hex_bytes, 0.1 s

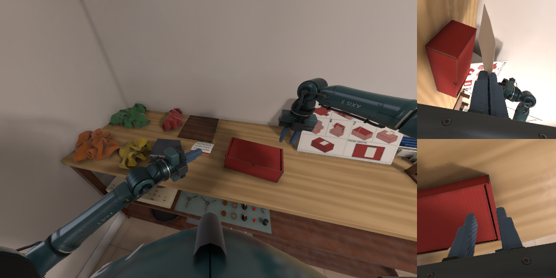R 320 383 420, 0 100 0, 94 0 -34, 28. L -38 382 350, 74 16 66, 5 -98 18, 0. Base. Head 0 42. Camera 1345, 0 67 74, 100 0 0

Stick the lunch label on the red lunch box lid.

800800800800800800BE07058199098057C7806F8D800800800800800
